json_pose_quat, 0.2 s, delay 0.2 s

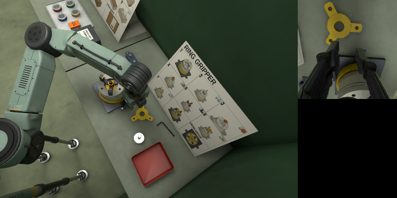R 641 2 107, 1 0 -100, -98 -18 -1, 29. Base. Camera 537 -190 760, 24 27 -93, 90 -42 11
{"arm": {"position": [0.641, 0.002, 0.107], "rotation": [0.002, -0.769, 0.639, -0.006], "gripper": 0.029}, "base": [0.000, 0.000, 0.000]}

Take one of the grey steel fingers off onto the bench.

{"arm": {"position": [0.579, 0.075, 0.160], "rotation": [-0.002, -0.592, 0.806, -0.001]}}
